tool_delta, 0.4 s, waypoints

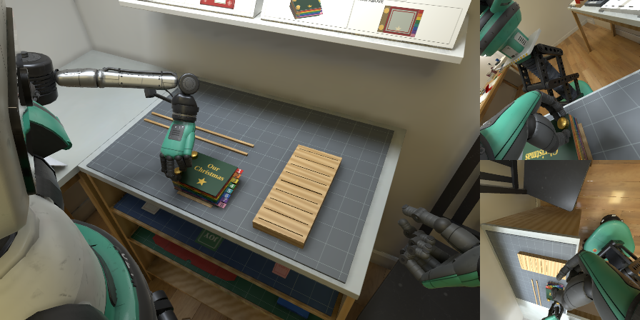R 239 430 279, -43 13 90, 9 99 -10, 6, tips 15 32 124, 15 63 126, 7 44 74, -10 40 66, -21 39 60. L -195 598 563, -1 100 0, 32 1 95, 24, tips 16 -27 124, 24 -66 125, 6 -66 125, -9 -40 59, -22 -40 54. Base. Camera 667, -4 71 70, 100 6 0

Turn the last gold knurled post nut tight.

R500500500500500500501t500500500i500500500m500500500r500500500l500500500 L501499499500499396503t499501500i500499500m500498500r500500503l501501504 B500500500
